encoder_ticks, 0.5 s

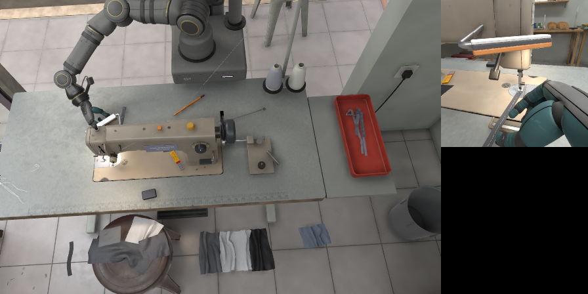R joints 104 85 59 67 -9 69 -48, 331 -348 803, 9 72 -69, 99 -11 1, 15, tips 12 20 105, 13 58 105, 5 37 63. Torso joints 518. Base. Camera 994 68 1942, -43 0 -91, 5 100 -2
3236,3012,2723,2807,1945,2833,1503,15,12,20,105,13,58,105,5,37,63,518,0,0,2048

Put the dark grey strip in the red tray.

3272,3010,2726,2882,1917,2788,1497,14,12,20,105,12,58,105,5,37,62,517,0,0,2048
